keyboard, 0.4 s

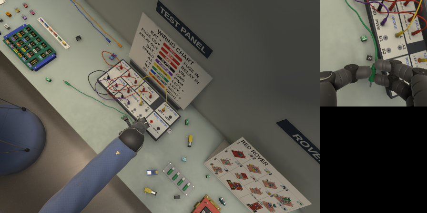R 44 1160 249, 2 92 38, 86 -21 46, 4, tips 0 -15 158, 15 11 160, -15 11 161. Base. Camera 1277, 14 94 30, 99 -15 0

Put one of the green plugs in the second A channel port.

> d43 r14 w84 i26 e14 j9 x3
